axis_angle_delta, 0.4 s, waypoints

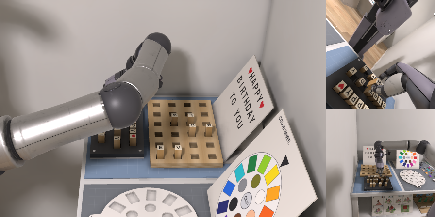R 457 -73 91, 0 0 -100, -80 60 0, 4, tips 13 27 105, 13 51 106, 6 37 56, -8 35 49. Base. Camera -194 -986 927, 53 60 -60, 77 -64 4

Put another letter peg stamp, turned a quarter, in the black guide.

position: 0.0 0.0 -2.5; rotation: -0.29 0.24 -0.93 0.4; gripper: 0.0; thumb: 0.1 0.9 -0.2; index: 0.1 -0.8 -0.3; middle: 0.0 0.0 0.1; ring: 0.0 0.0 0.0
base: 0.0 0.0 0.0
